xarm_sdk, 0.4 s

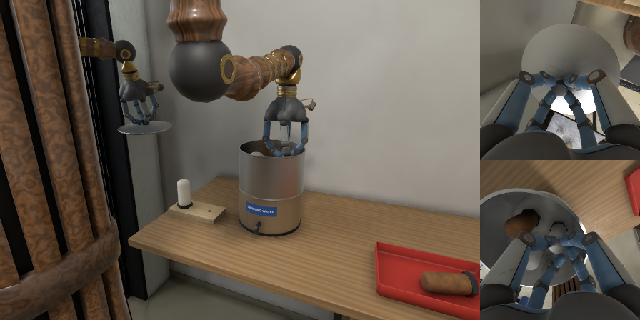R 529 -242 267, 0 -1 -100, -97 -25 0, 17, tips 0 -22 178, 19 -4 177, 14 15 174, -14 19 172. L 551 407 321, 31 11 -94, -37 -90 -23, 27, tips 0 24 176, 23 0 176, 0 -23 176, -24 0 176. Camera -272 -526 518, 83 46 -31, 49 -87 0
right.set_servo_cartesian([528.7, -242.2, 267.3, 180.0, -0.6, -75.6])
right.set_gripper_position(74)
right.move_thumb(0.0, -21.8, 178.5)
right.move_index(18.8, -3.9, 176.6)
right.move_middle(13.9, 14.9, 174.3)
right.move_ring(-13.8, 18.7, 172.5)
left.set_servo_cartesian([550.9, 407.0, 321.0, -166.6, -13.7, -25.7])
left.set_gripper_position(117)
left.move_thumb(0.0, 23.6, 176.1)
left.move_index(22.9, -0.4, 176.1)
left.move_middle(-0.3, -22.9, 176.1)
left.move_ring(-23.5, -0.5, 176.3)

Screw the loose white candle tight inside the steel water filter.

right.set_servo_cartesian([532.1, -235.7, 277.0, 179.9, -0.2, -75.9])
right.set_gripper_position(91)
right.move_thumb(0.0, -22.0, 178.1)
right.move_index(21.7, 0.0, 177.6)
right.move_middle(3.0, 20.9, 177.6)
right.move_ring(-20.7, 3.2, 177.7)
left.set_servo_cartesian([552.0, 407.6, 320.8, -166.6, -13.7, -25.7])
left.set_gripper_position(54)
left.move_thumb(1.0, 1.7, 162.2)
left.move_index(-14.1, -5.2, 149.1)
left.move_middle(2.6, 13.2, 151.1)
left.move_ring(13.5, -2.2, 149.3)
